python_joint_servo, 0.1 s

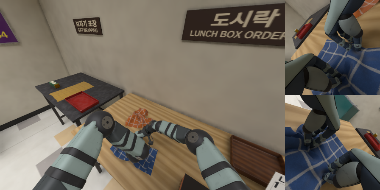R joints 89 -2 44 52 7 -35 -82, 552 65 13, -10 3 -99, 18 98 1, 3, tips 13 31 104, 18 43 106, 4 51 105, -10 41 102. L joints 105 -7 38 101 64 19 62, 482 103 13, 8 -7 -99, -73 -68 -1, 0, tips 13 -33 105, 18 -41 105, 4 -49 104, -11 -40 103. Torso joints 743. Base. Camera 142 6 695, 83 5 -55, 7 -100 0
right.servo_j([1.556, -0.028, 0.762, 0.903, 0.120, -0.604, -1.427])
right.gripper.move(0.003)
right.move_thumb(0.013, 0.031, 0.104)
right.move_index(0.018, 0.043, 0.106)
right.move_middle(0.004, 0.051, 0.105)
right.move_ring(-0.010, 0.041, 0.102)
left.servo_j([1.828, -0.116, 0.667, 1.762, 1.123, 0.332, 1.080])
left.gripper.move(0.000)
left.move_thumb(0.013, -0.033, 0.105)
left.move_index(0.018, -0.041, 0.105)
left.move_middle(0.004, -0.049, 0.104)
left.move_ring(-0.011, -0.040, 0.103)
torso.move(0.743)
base.move(0.000, 0.000, 0.000)

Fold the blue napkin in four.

right.servo_j([1.580, -0.016, 0.762, 0.936, 0.127, -0.596, -1.419])
right.gripper.move(0.000)
right.move_thumb(0.014, 0.045, 0.099)
right.move_index(0.017, 0.033, 0.102)
right.move_middle(0.004, 0.047, 0.104)
left.servo_j([1.850, -0.109, 0.678, 1.786, 1.128, 0.318, 1.085])
left.move_thumb(0.014, -0.048, 0.098)
left.move_index(0.017, -0.033, 0.102)
left.move_middle(0.004, -0.046, 0.104)
left.move_ring(-0.011, -0.041, 0.102)
